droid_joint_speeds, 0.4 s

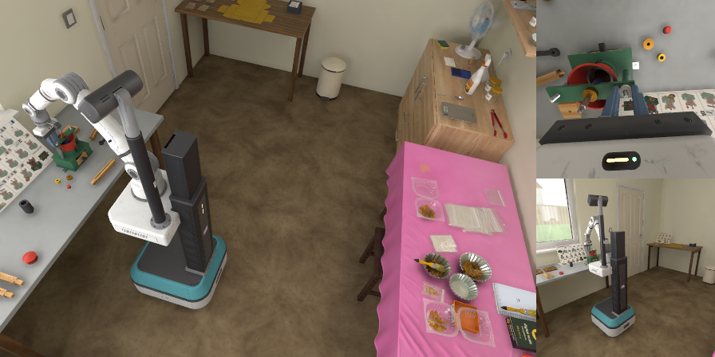R joints 8 32 98 0 50 -8, 607 -79 182, 0 0 -100, 0 100 0, 19. Torso joints 486. Base. Camera -667 831 1441, 12 -63 -77, -96 -27 7

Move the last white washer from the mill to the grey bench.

[0.00, -0.29, 0.21, 0.00, 0.07, 0.00, 1.00, 0.000, 0.000, 0.000, 0.000]
